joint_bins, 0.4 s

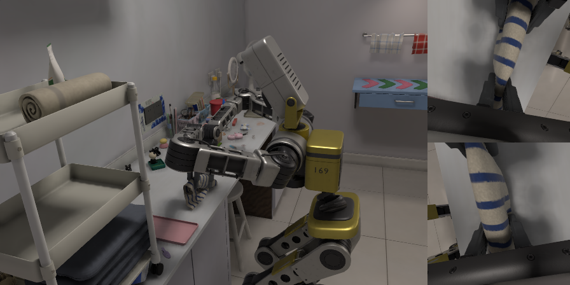R joints 103 26 -105 111 99 -54 -7, 382 23 789, 2 39 -92, 100 -2 2, 34. L joints 115 37 -107 117 102 -79 -15, 386 116 836, 10 -1 -100, -100 2 -10, 13. Torso joints 235. Base. Camera -159 1219 1492, 35 -86 -37, -93 -36 -6

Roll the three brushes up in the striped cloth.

128 128 128 128 128 128 128 61 128 128 128 128 128 128 128 28 128 128 128 128
